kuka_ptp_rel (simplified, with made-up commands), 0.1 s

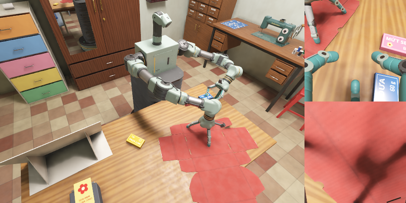R joints 95 3 -107 53 -104 95 -77, 618 -24 8, 0 0 -100, 11 -99 0, 142, tips 0 -98 138, 85 49 138, -85 49 138. L joints 57 56 -48 106 -94 84 -130, 474 174 85, 5 -76 -64, -84 -38 38, 66, tips 0 41 146, 36 -21 146, -36 -20 146. Torso joints 223. Base. Camera 942 -610 876, -59 37 -71, 53 85 1

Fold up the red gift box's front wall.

R: PTP_REL {A1 -0.03, A2 0.23, A3 0.01, A4 0.53, A5 -0.06, A6 -0.14, A7 0.36}
L: PTP_REL {A1 0.02, A2 -0.04, A3 -0.03, A4 -0.08, A5 -0.01, A6 0.03, A7 -0.04}
L: GRIP(66.6)
